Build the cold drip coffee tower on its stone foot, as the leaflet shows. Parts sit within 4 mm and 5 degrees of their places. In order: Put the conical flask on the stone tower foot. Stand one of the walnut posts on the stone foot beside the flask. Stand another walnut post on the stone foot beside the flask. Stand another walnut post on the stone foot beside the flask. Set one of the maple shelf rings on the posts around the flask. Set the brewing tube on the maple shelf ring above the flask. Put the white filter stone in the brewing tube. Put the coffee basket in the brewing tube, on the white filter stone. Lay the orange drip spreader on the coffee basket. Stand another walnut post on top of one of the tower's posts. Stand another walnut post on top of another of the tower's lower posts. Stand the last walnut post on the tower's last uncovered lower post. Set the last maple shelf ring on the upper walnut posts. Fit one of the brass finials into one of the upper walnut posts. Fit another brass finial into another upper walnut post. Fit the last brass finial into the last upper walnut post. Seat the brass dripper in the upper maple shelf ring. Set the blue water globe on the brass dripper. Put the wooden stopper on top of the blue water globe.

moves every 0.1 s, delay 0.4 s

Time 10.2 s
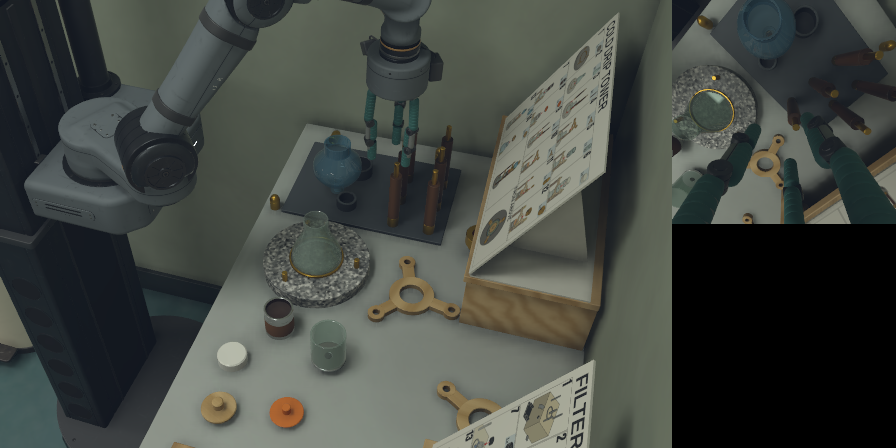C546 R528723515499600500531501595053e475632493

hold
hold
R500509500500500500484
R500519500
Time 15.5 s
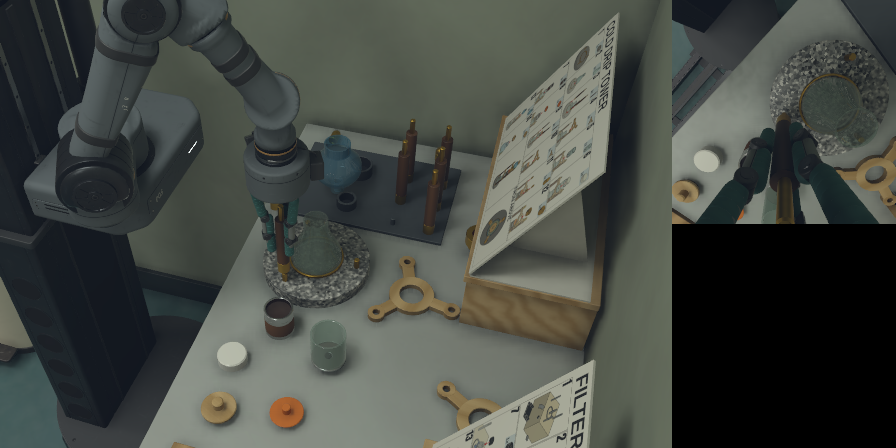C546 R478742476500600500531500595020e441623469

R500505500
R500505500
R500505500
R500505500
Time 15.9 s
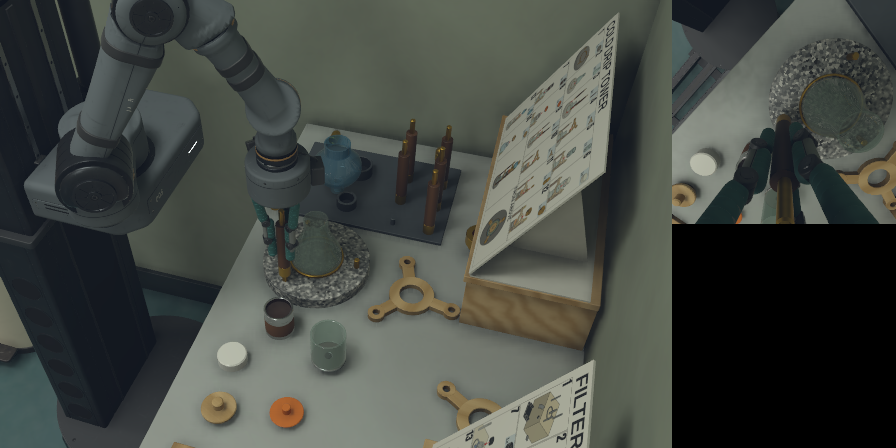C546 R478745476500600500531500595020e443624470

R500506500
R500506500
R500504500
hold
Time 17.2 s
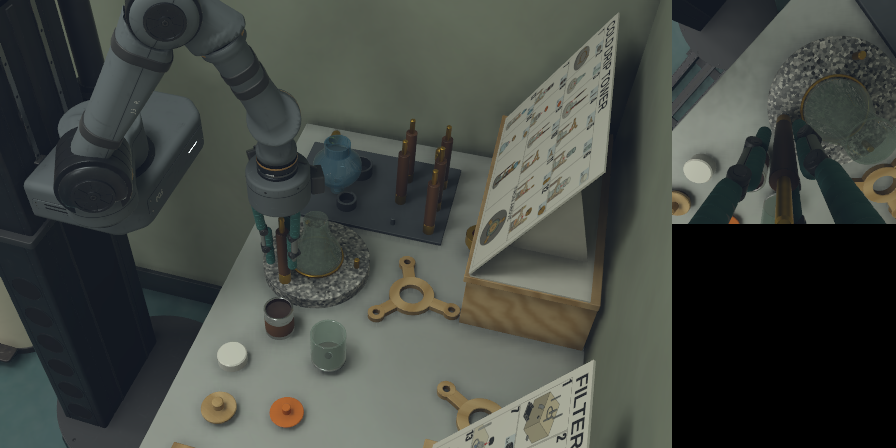C546 R478749476500600500531500595032e446625470

R500496500e498497500
R500488500e498490500
R500481500e499482500
R500476500e499477500
R500472500e496475499
R500475500e498476500
R500478500e501478500
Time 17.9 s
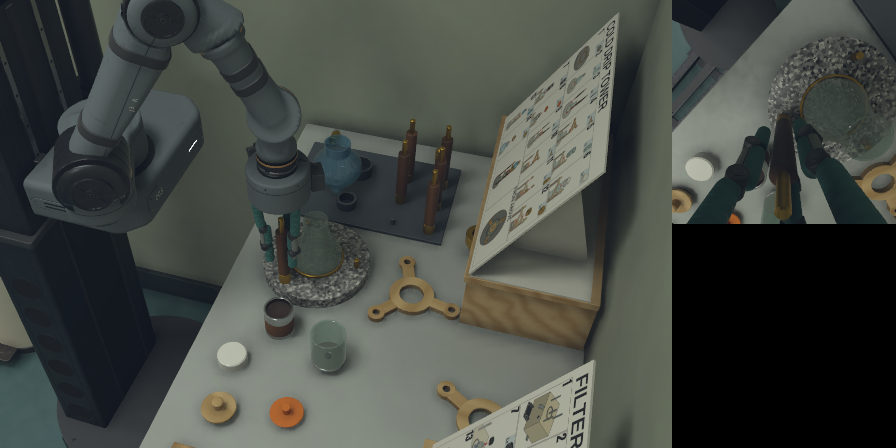C546 R478745476500600500531500595032e446621470

R500479500e501479500
R501480500e500480500
R500481500e500481500
R500482500e501482500
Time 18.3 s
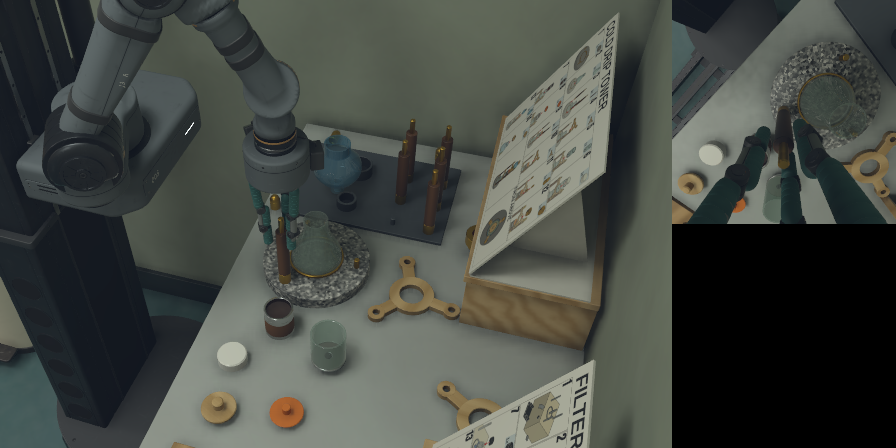C546 R478734476500600500531500595032e445611470

R500483500e500482500
R500485500e501484500
R500490500e505487501
hold
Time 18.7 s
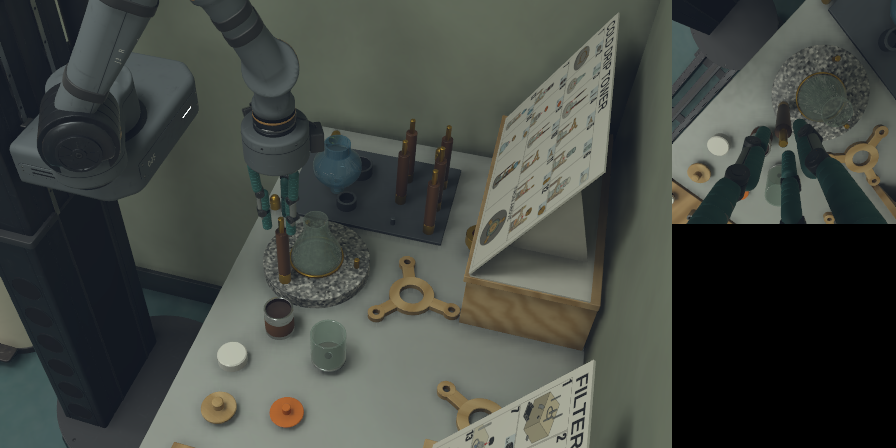C546 R478725477500600500531500595032e445602470

R500500500
hold
hold
hold
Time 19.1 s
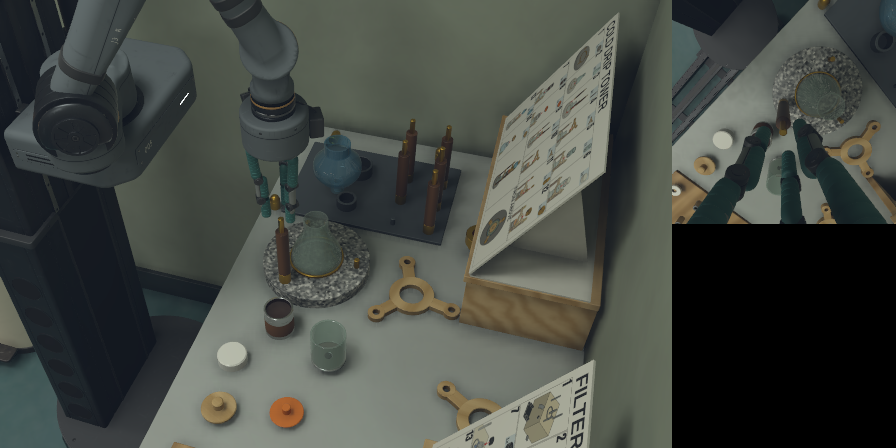C546 R478720477500600500531500595032e446597470

R507489503500500500506
R515478508
R528477515
R539481520
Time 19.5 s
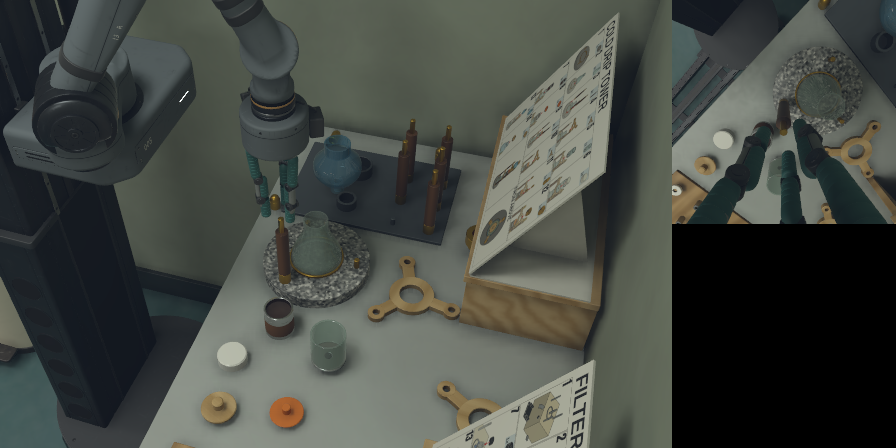C546 R478720476500600500531500595032e446597470

R546487523
R547492524
R547495524
R547498524
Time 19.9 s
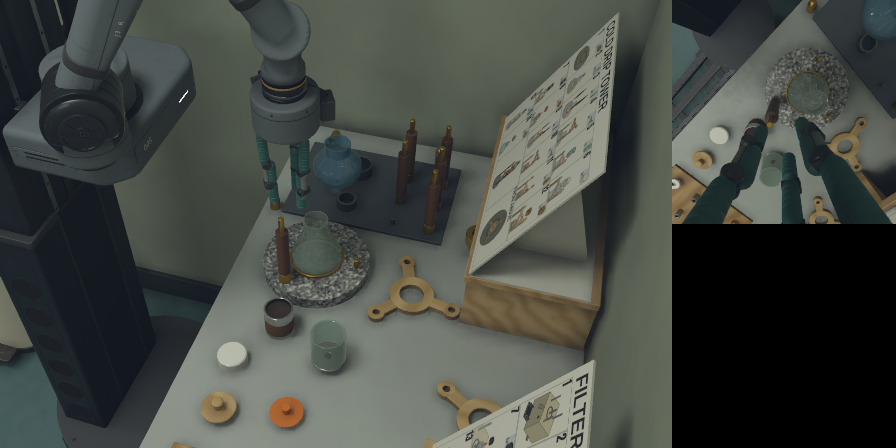C546 R489711482500600500531500595038e448596472

R548501524
R547504523
R547506523
R546509523
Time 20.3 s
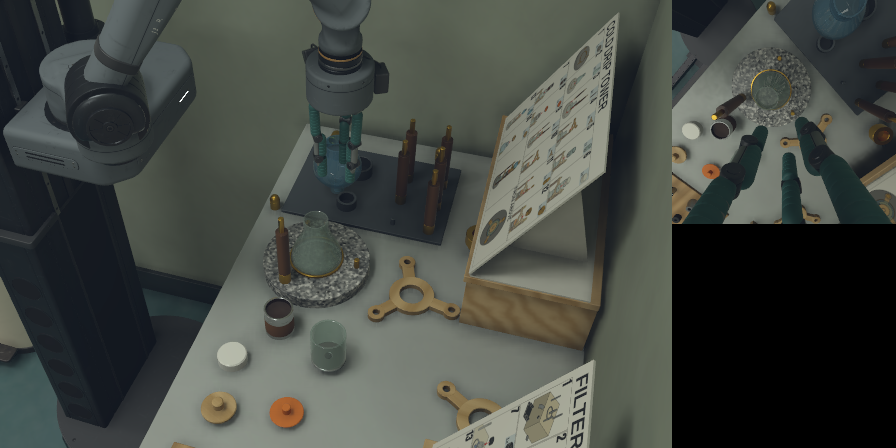C546 R507709491499600500531500595038e464601479

R545514523
R542520522
R533525517
R522527511
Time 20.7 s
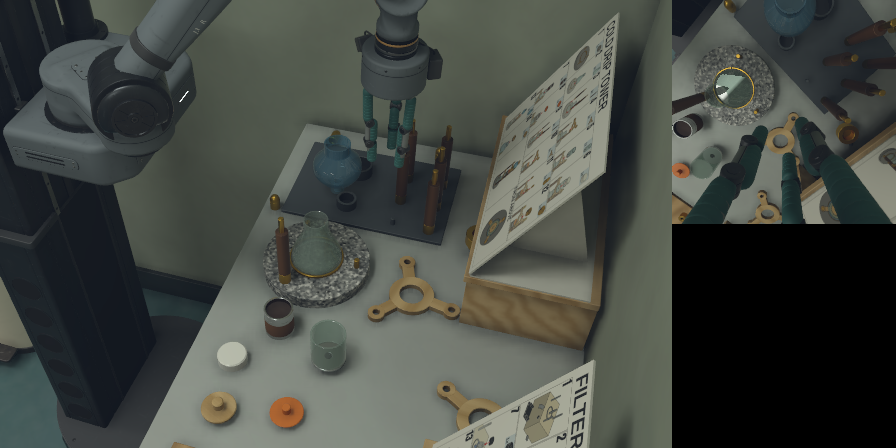C546 R527711501499600500531500595038e480609488

R511521504
R504511501
R501504499
hold
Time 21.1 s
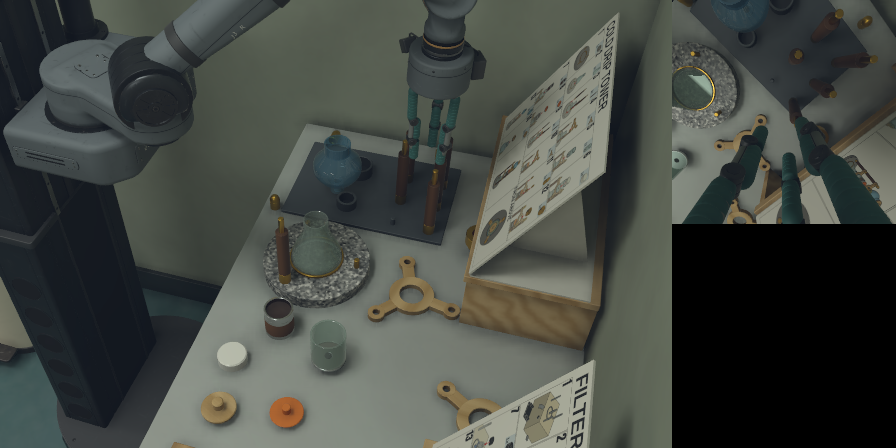C546 R543720509498600500531501595038e494621496

hold
hold
R499509500
R499519500e503512499
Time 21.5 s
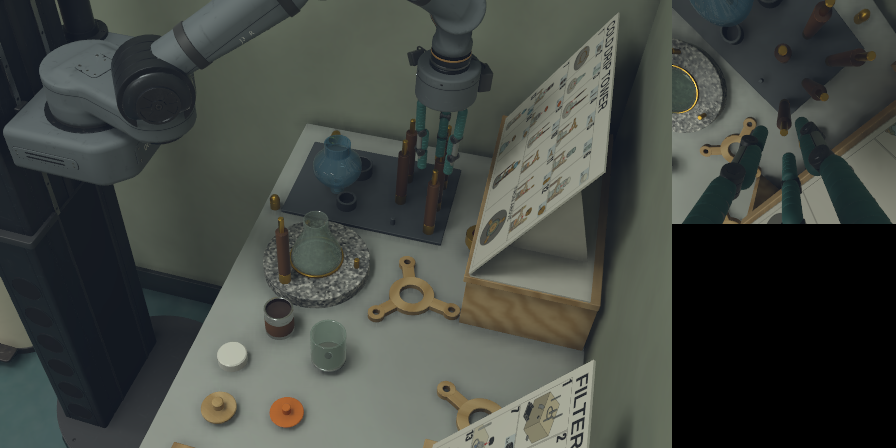C546 R545725510500600500531500595038e495623496

R501526500e504517499
R501529500
R501532500
R501531500
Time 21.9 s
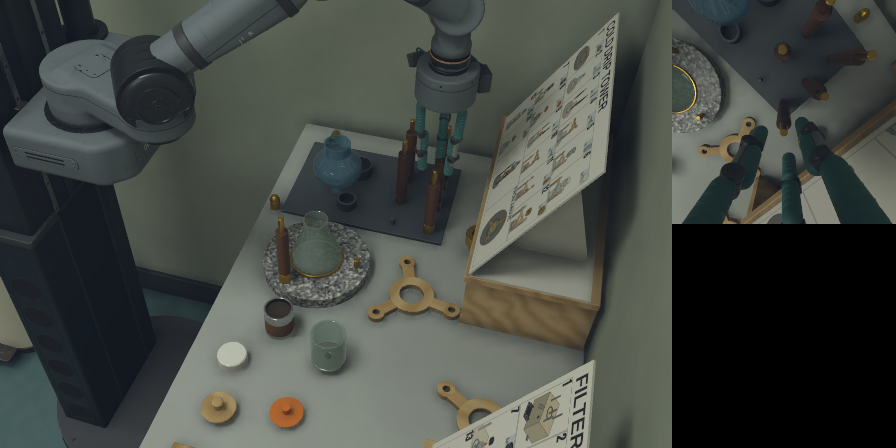C546 R545729510500600500531500595038e496625496

R500530500
R500529500
R500524500
R501517500
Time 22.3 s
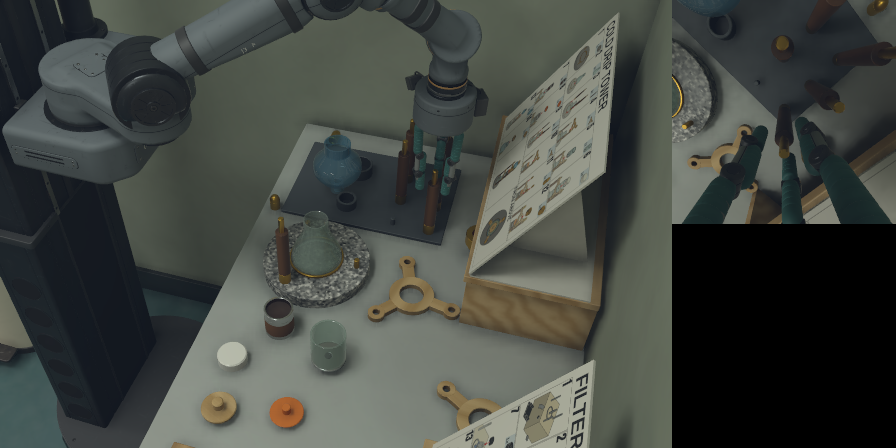C546 R545742510499600500531501595038e499634497

R500508500
hold
hold
hold
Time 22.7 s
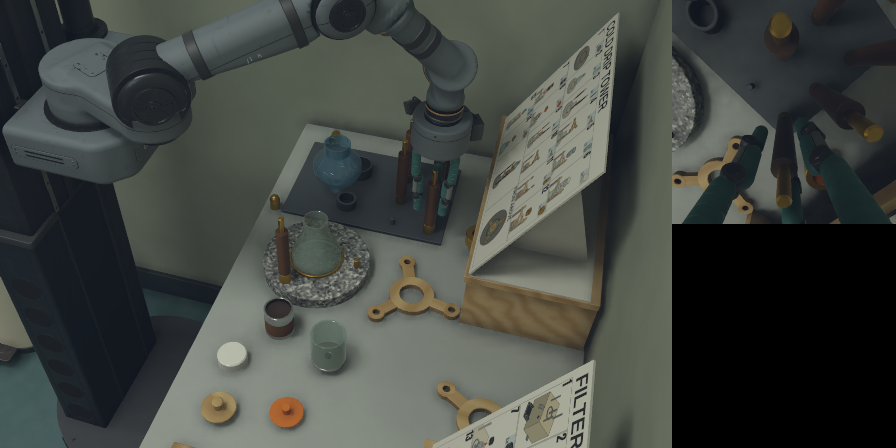C546 R545752510500600500531500595038e502641497

R500500500500500500477
hold
hold
hold
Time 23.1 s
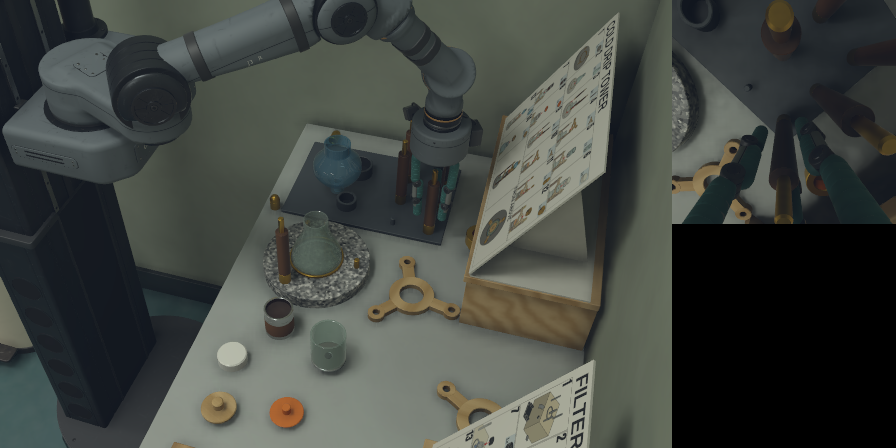C546 R545753510500600500531500595038e501641497

hold
hold
hold
R500500500500500500492
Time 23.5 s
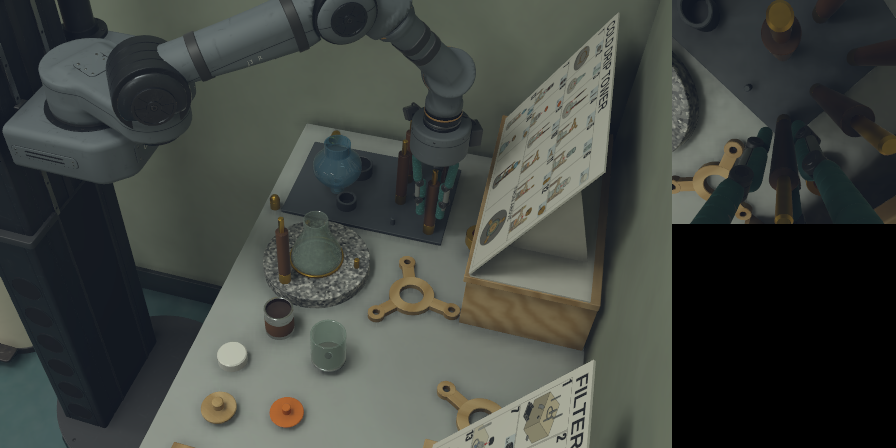C546 R545753510500600500531500595021e501641497

R500498500
R500486500
R498474500
R491470499
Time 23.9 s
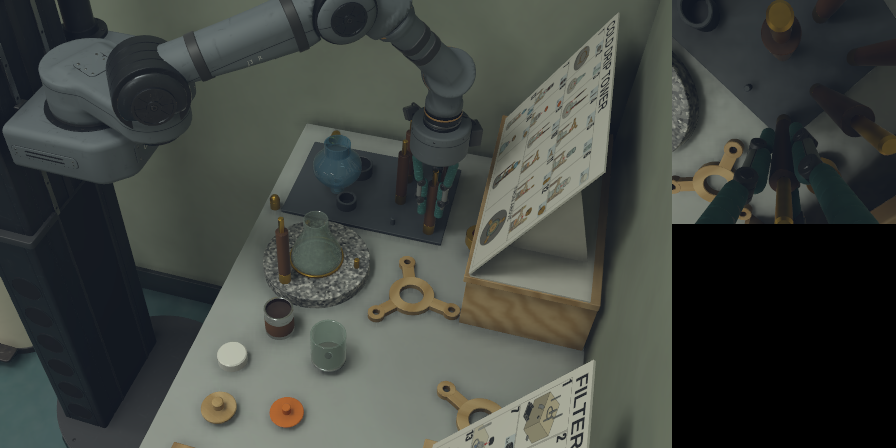C546 R545753510500600500531500595020e501641497

R480472499
R466477499
R453482498
R446487498
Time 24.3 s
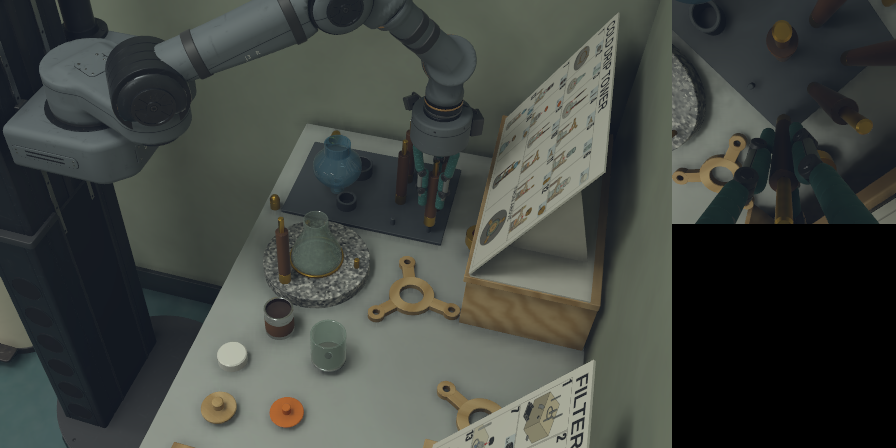C546 R542743510501600500531500595020e498634496

R444490498
R445494498e464481494
R445496498e465484495
R444500497
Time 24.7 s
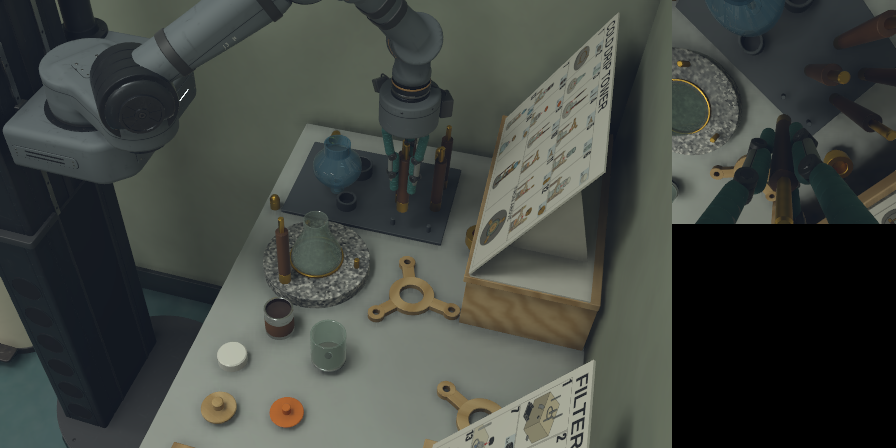C546 R525736509501600500531500595020e485621494

R447504498
R457509499
R470513499
R484514499
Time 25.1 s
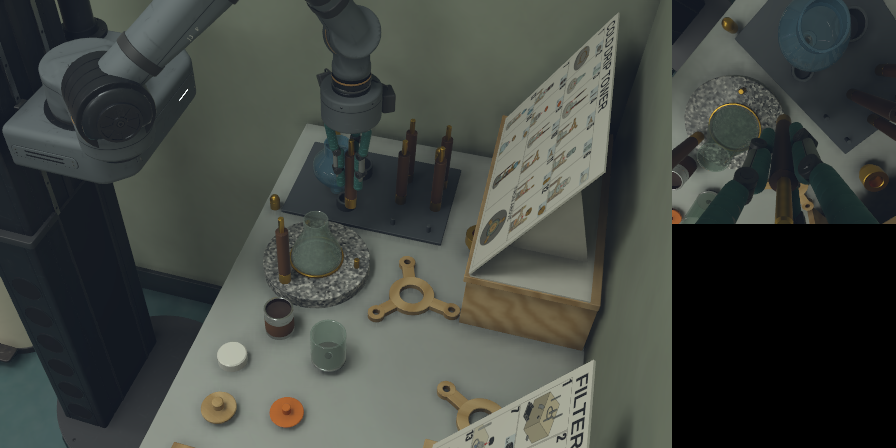C546 R498734508501600500531500595020e469613492

R495511500
hold
R501501500
hold
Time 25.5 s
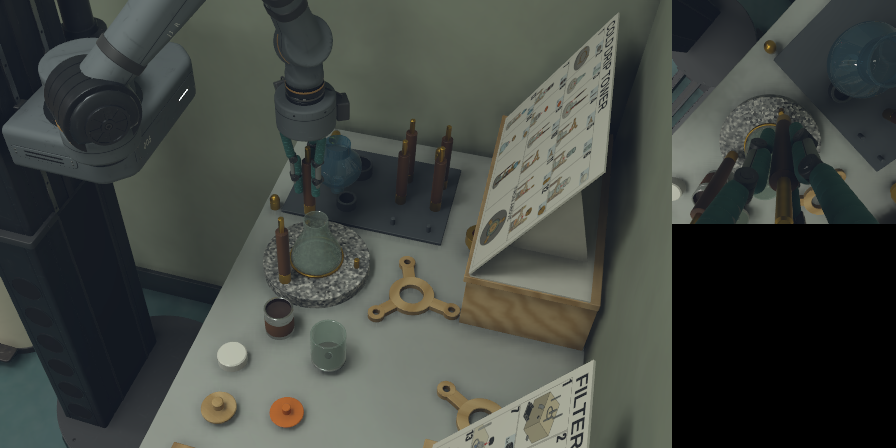C546 R487740508500600500531500595020e464612494

R500500500
hold
R500502500
R500504500
R500506500
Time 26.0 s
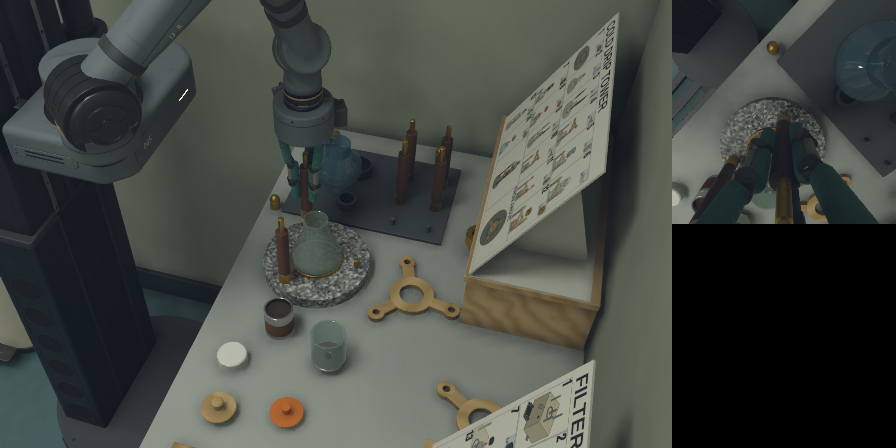C546 R487740508500600500531500595020e465613494

R500506500
R500505500
R501505500
R500506500
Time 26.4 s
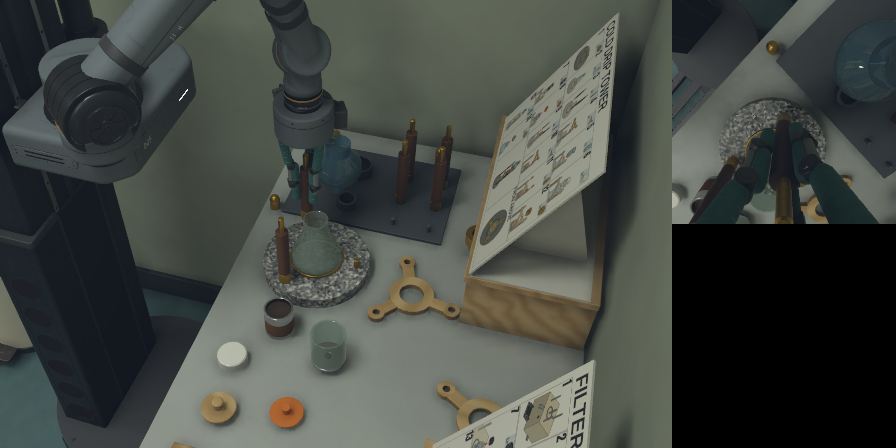C546 R487743508500600500531500595020e466615495

R500506500
R500505500
R500505500
R500505500
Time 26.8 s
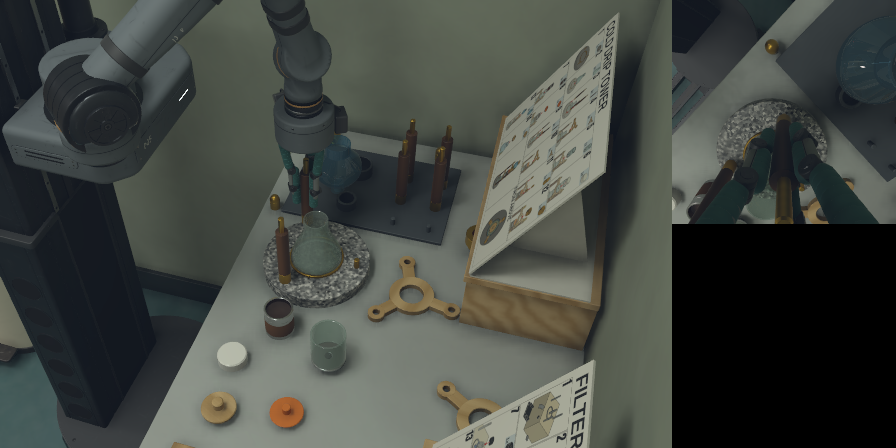C546 R487745508500600500531500595020e467617496

R500505500
R500505500
R500504500
R500502500
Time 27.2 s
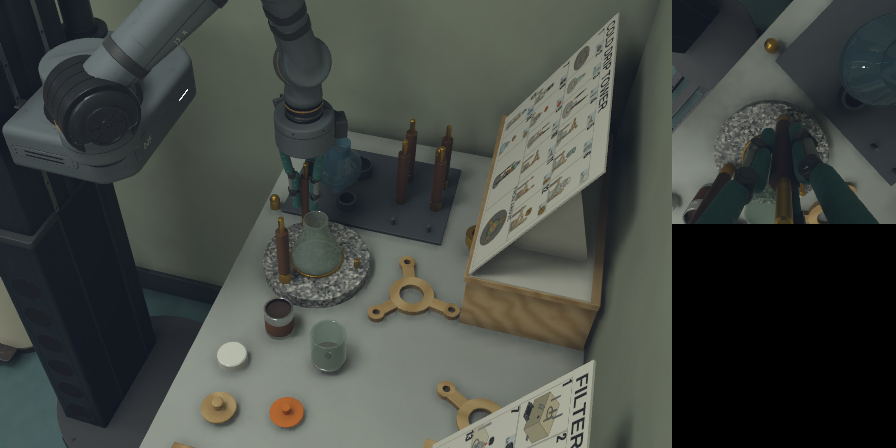C546 R487747508500600500531500595020e468619496

hold
hold
R500500500500500500511
hold
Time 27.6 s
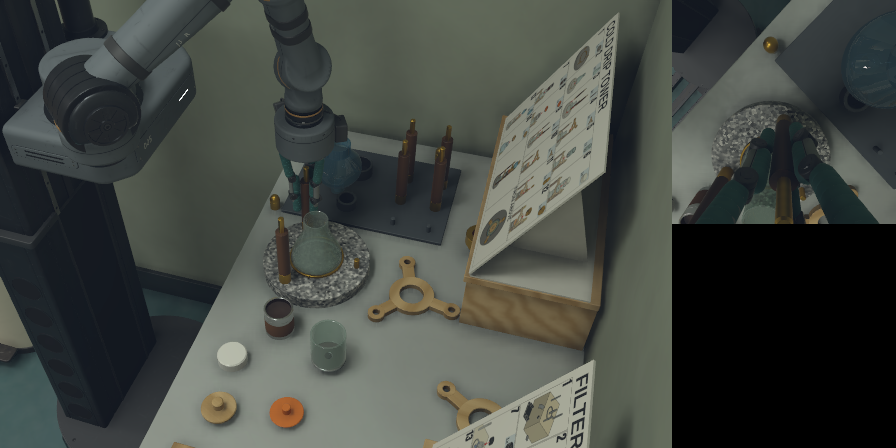C546 R487749508500600500531500595020e469620497

hold
hold
hold
hold
hold
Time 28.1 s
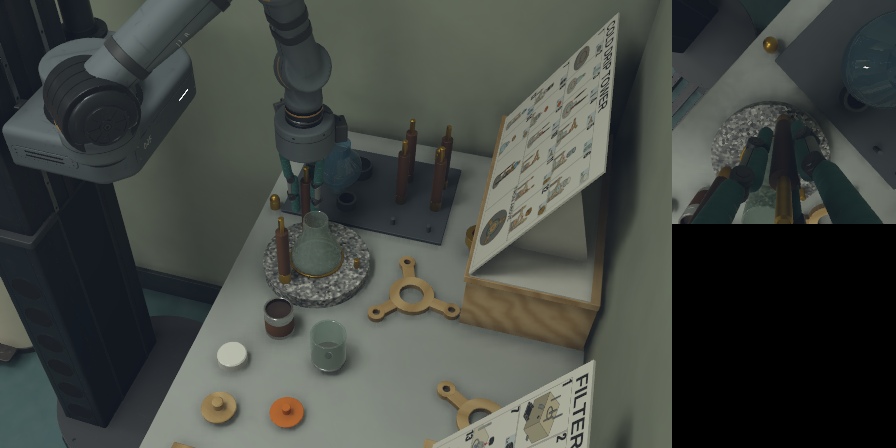C546 R487749508500600500531500595032e469620497

hold
R500485500500500500506
R500468500
R500455500
R499450500
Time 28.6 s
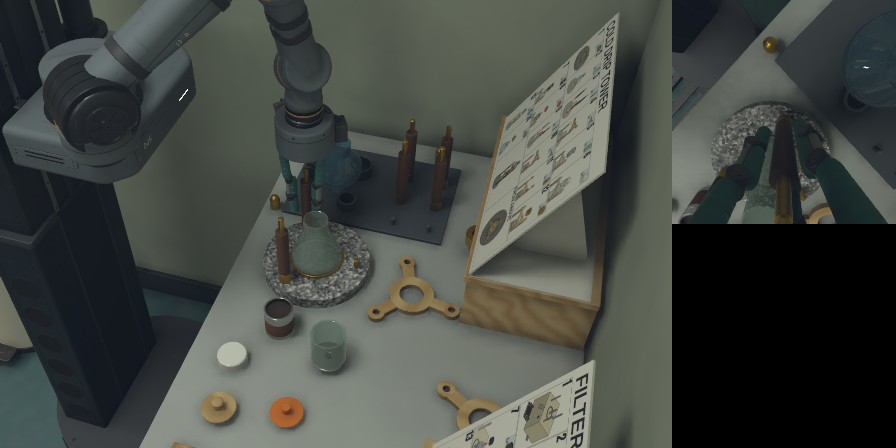C546 R487748508500600500531500595032e469620497

R500453500
R503461501
R515471507
R529479515
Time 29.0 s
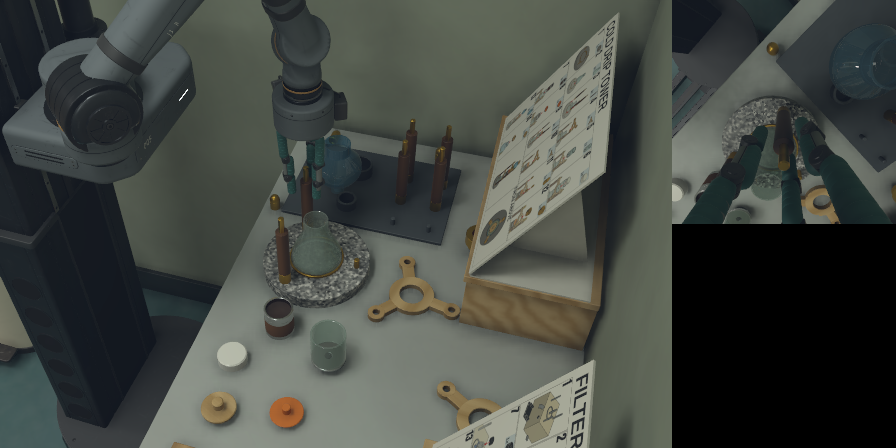C546 R488731508501600500531500595038e461607492

R541487521
R548493524
R550498525
R550502526
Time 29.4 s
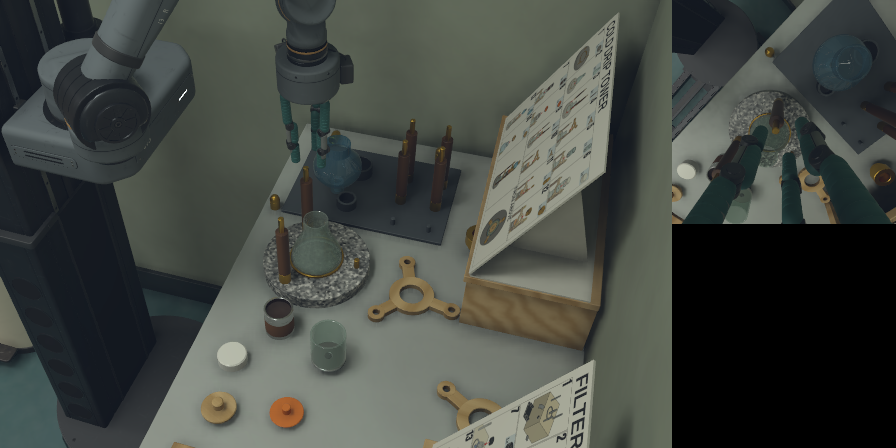C546 R496717512500600500531500595038e459601489

R550506526
R548509524
R539515519
R529519514
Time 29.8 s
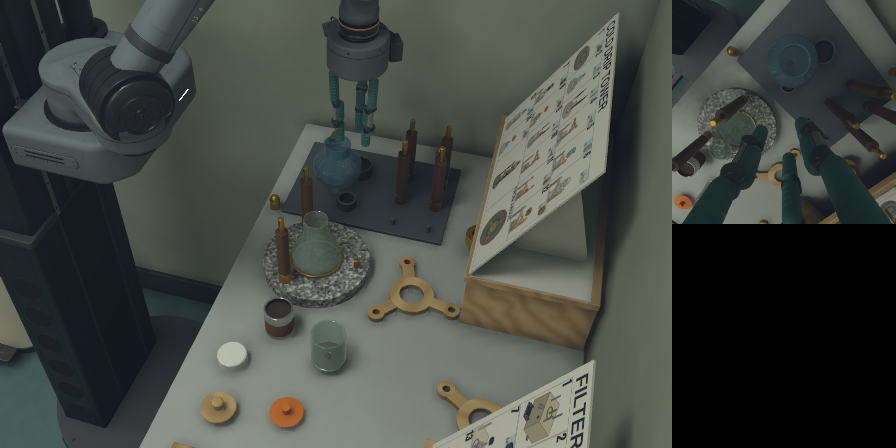C546 R514716522499600500531500595038e474608498

R515516507
R505509502e501508500
R500504500
hold
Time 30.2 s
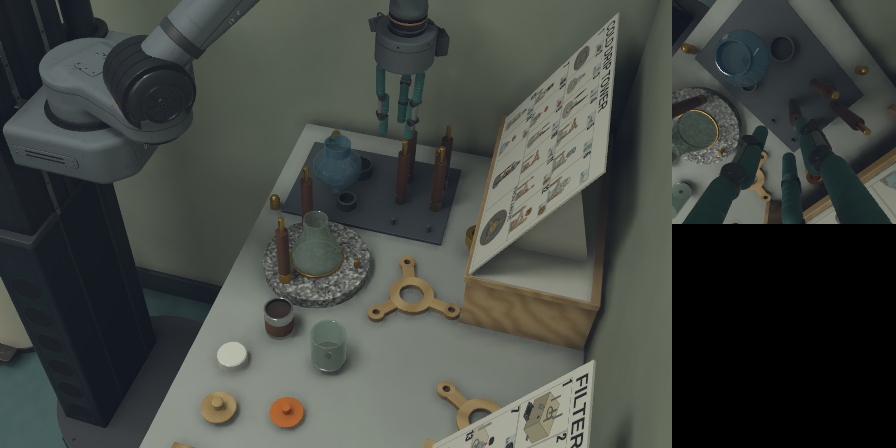C546 R532723530499600499531501595038e487618506

hold
hold
R500509500
R500519500
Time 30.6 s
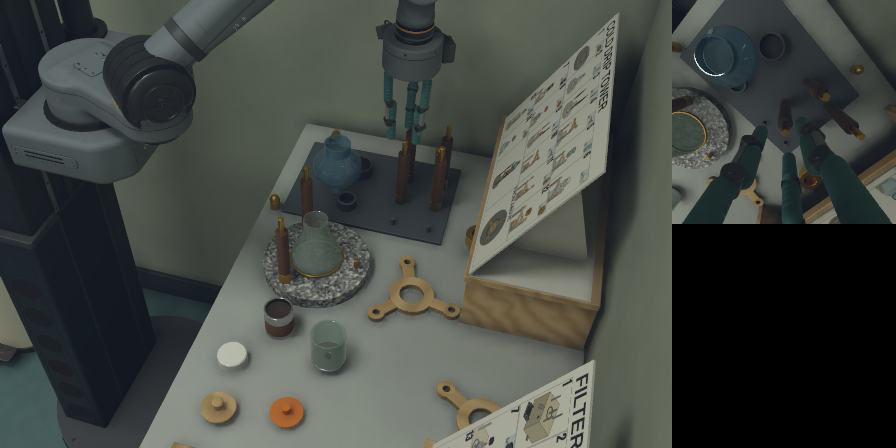C546 R532725530500600500531500595038e488621507

R501526500
R502529500
R501531500
R500531500
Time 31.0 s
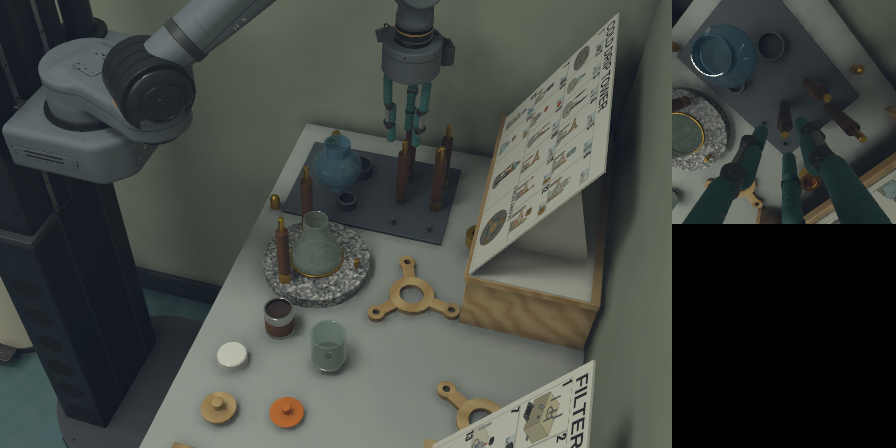C546 R532729531500600500531500595038e489623507

R500531500
R500529500
R500523500
R500516500
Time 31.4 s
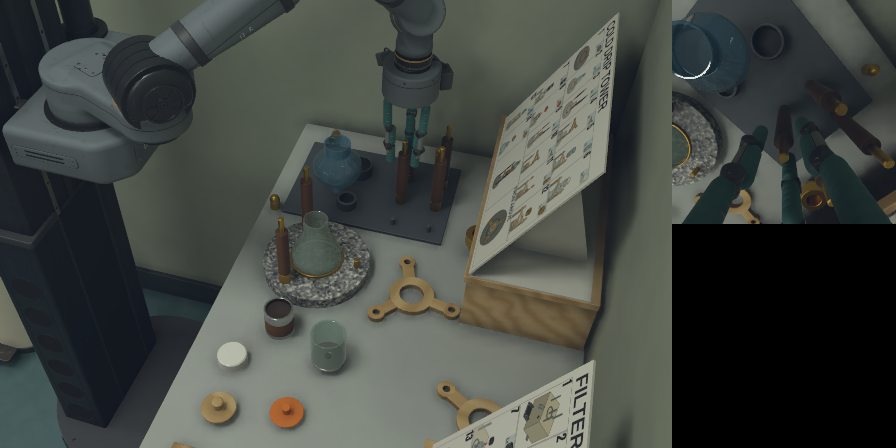C546 R533742531499600500531501595038e493631509

R500509500
hold
hold
hold
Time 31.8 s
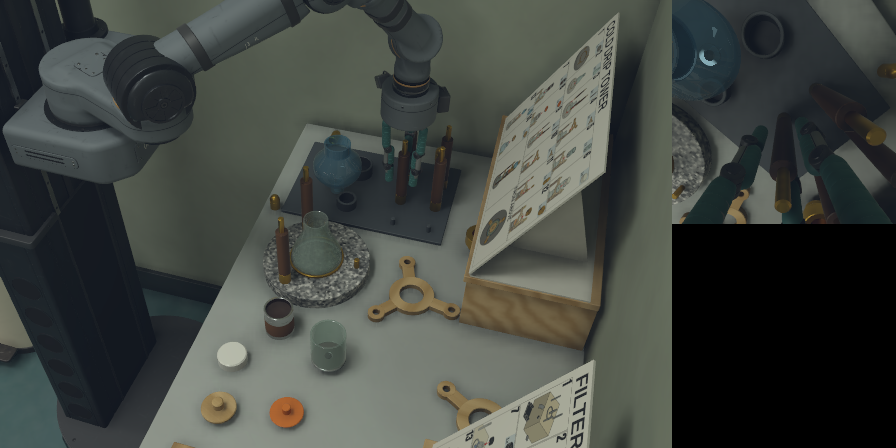C546 R533752531500600500531500595038e495638511

R500500500500500500477
hold
hold
hold
hold
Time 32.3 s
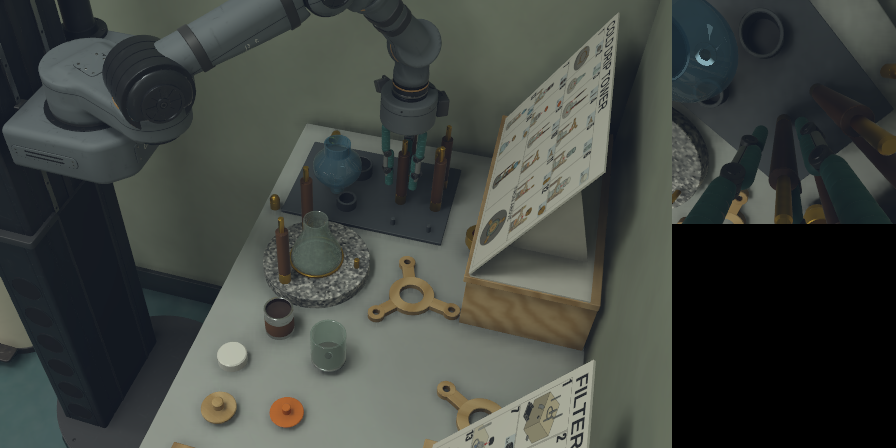C546 R533753531500600500531500595036e495638511

hold
hold
R500500500500500500492
R500493500
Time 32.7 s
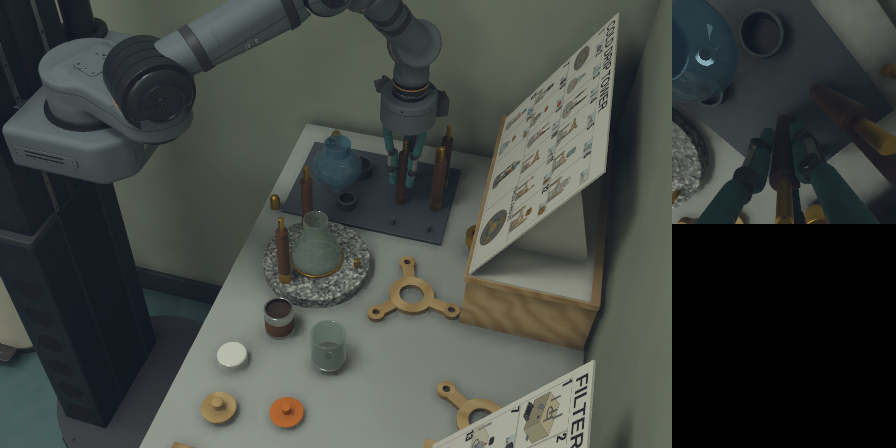C546 R533753531500600500531500595021e495638511

R500480500
R498471497
R494469490
R490472479
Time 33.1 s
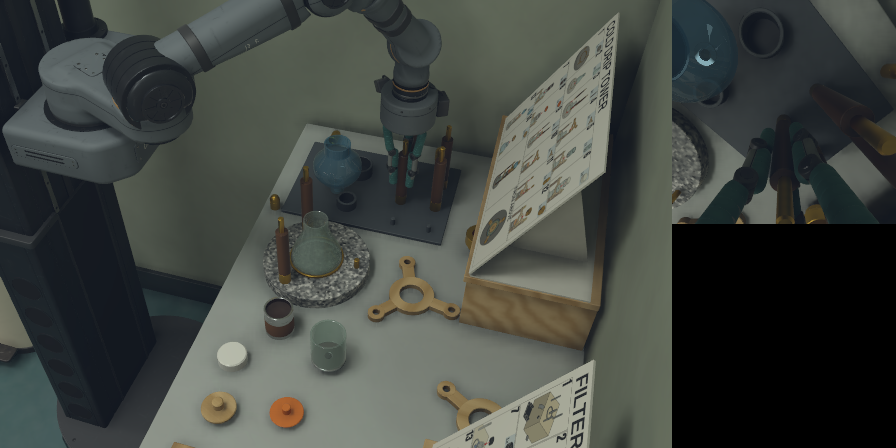C546 R533752531500600500531500595020e495637510

R484477467
R480483459e479481468
R478488455e480485467
R477493454e482484469
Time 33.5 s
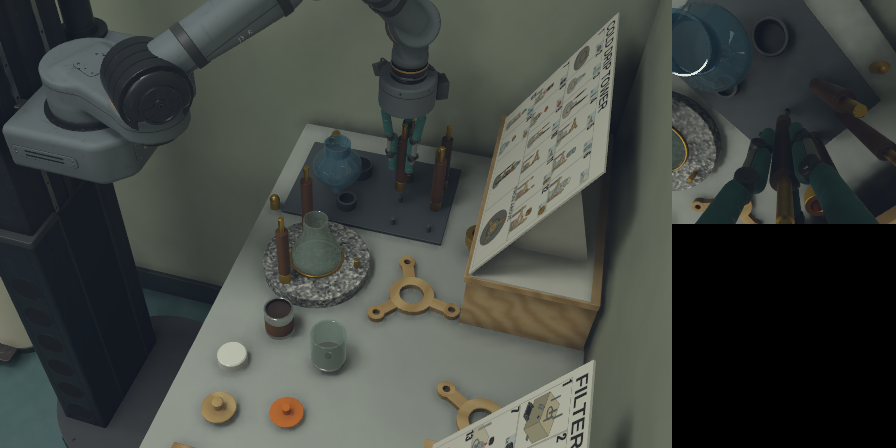C546 R530738524501600500530500595020e490627506

R477497455
R478500455
R478503455
R480508460
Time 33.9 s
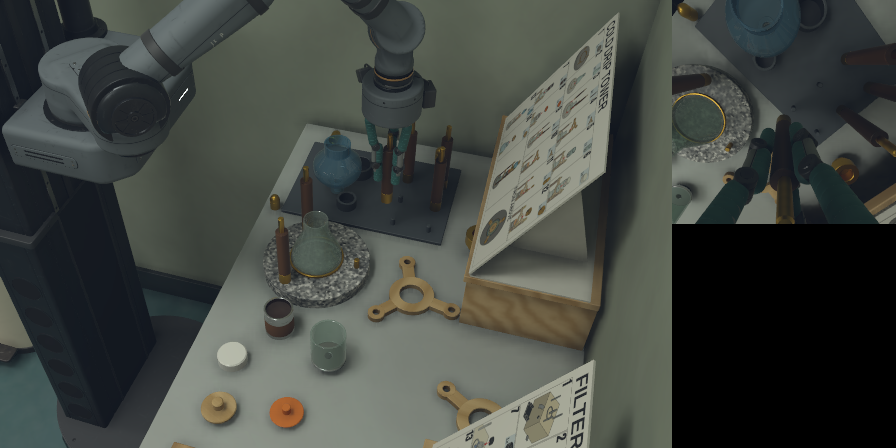C546 R521734508501600500531500595020e482619492

R486513470
R492514482
R497512493
R499508499
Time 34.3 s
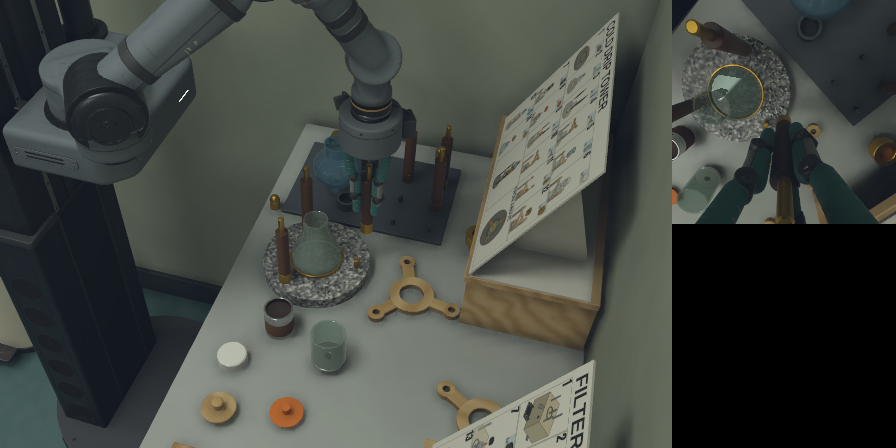C546 R512735489500600500530500595020e476616480

hold
hold
hold
hold
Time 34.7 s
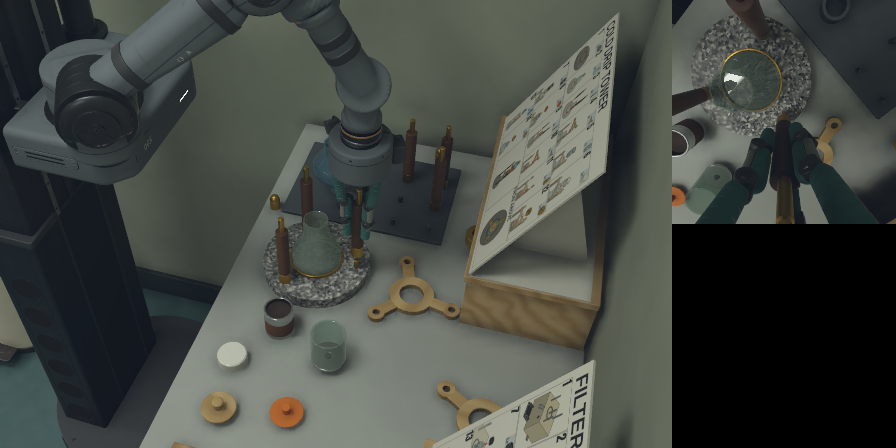C546 R510741484500600500531500595020e477618478

R500501500
R500503500
R500505500
R500506500
R500505500
R500505500
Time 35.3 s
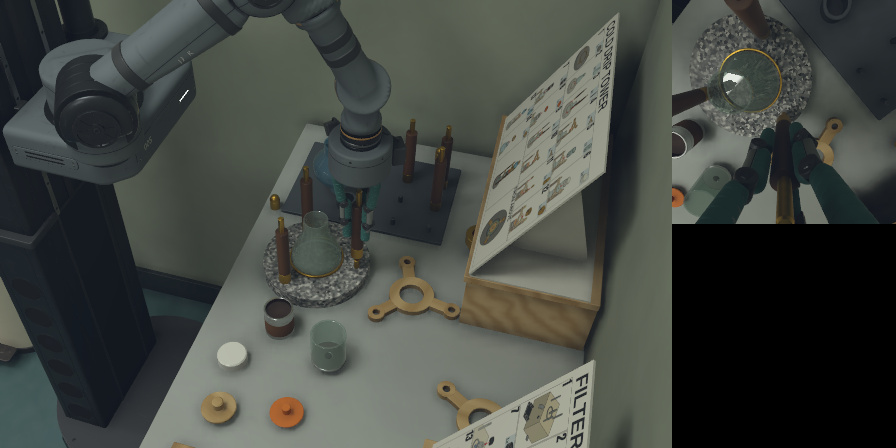C546 R510741484500600500531500595020e477619478

R500506500
R500506500
R500505500
R500505500
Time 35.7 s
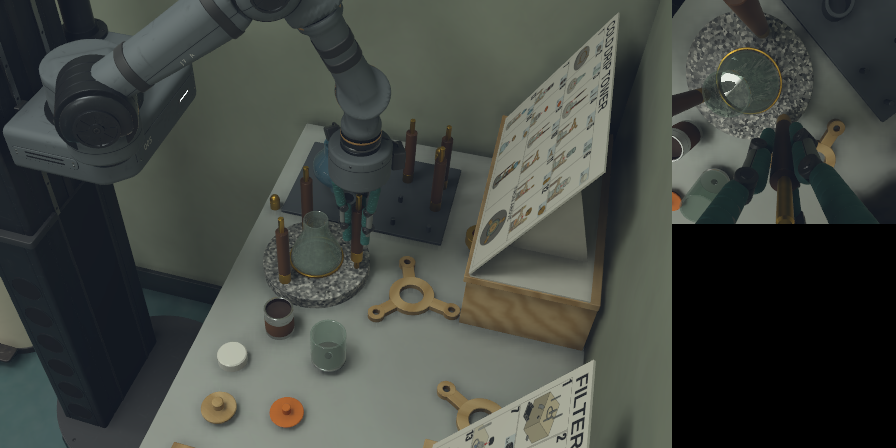C546 R510744484500600500531500595020e478621478

R500505500
R500505500
R500505500
R500504500
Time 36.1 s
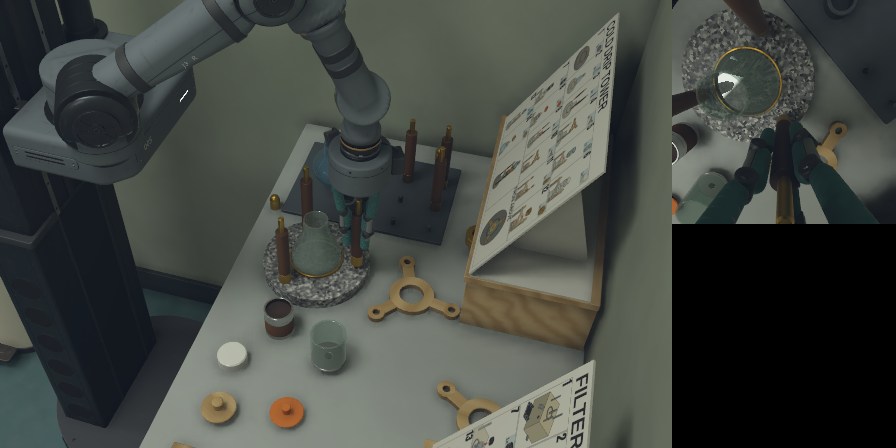C546 R510747484500600500531500595020e479622478

hold
hold
R500500500500500500511
hold
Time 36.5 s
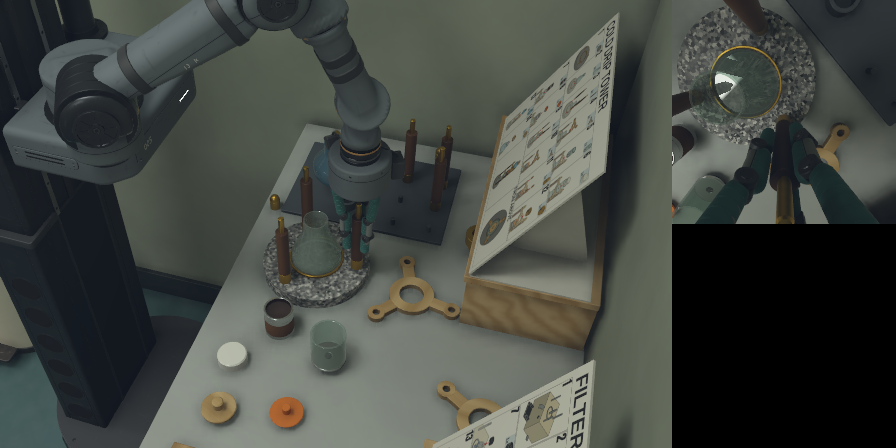C546 R510749484500600500531500595020e480624478

hold
hold
hold
hold
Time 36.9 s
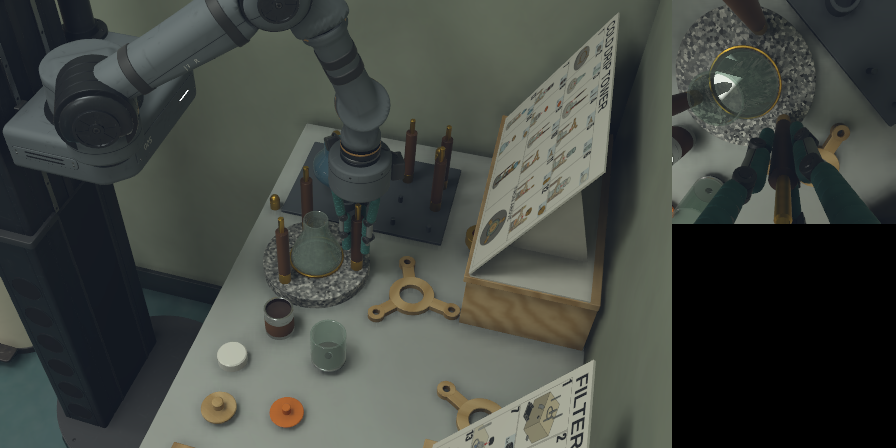C546 R510749484500600500531500595029e480624478

R500485500500500500540
R500469500500500500540
R500456500500500500540
R499451500500500500540
R500454500500500500540
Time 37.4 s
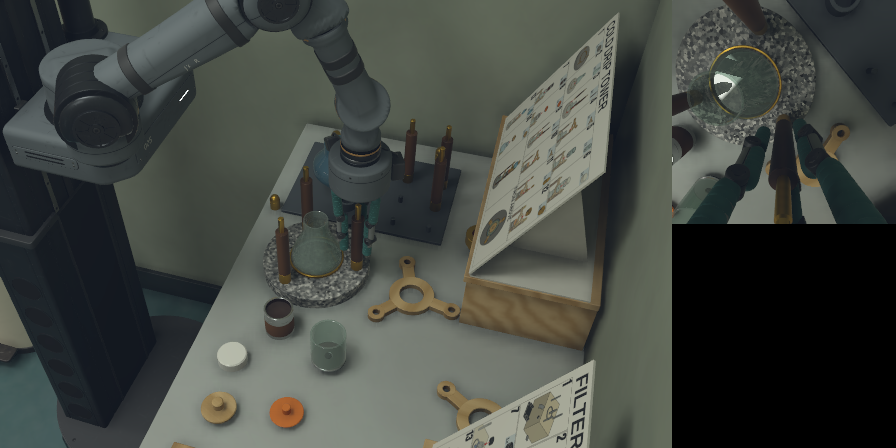C546 R510744484500600500531500595034e479622478

R502463499500501501540
R511478493500504501534
R523492488500508501500
R531505483500513501500e521516492
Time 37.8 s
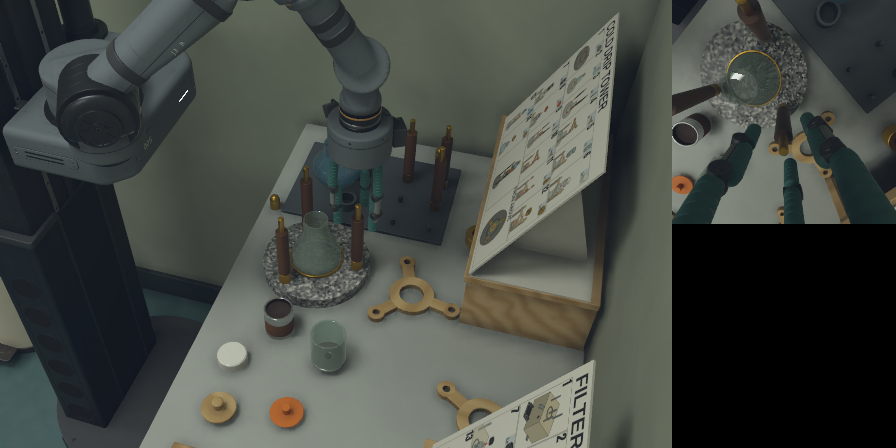C546 R510725484501600500531499595067e470609476

R533514482500516500500e525521492
R529520483499518500500e526524494
R525524487499518499500
R520529490500518499500
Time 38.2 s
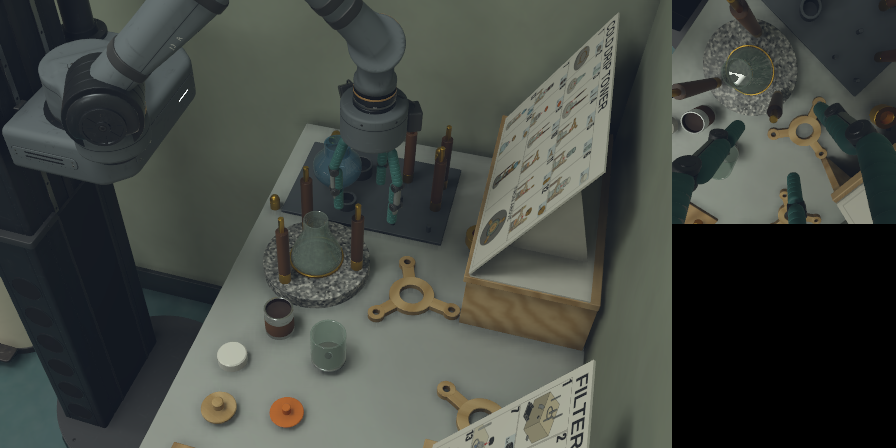C546 R518722480500600500541500591096e473610474

R516532491500518499500
R513536493500518499500
R510539495499517498500
R507540496499515498500
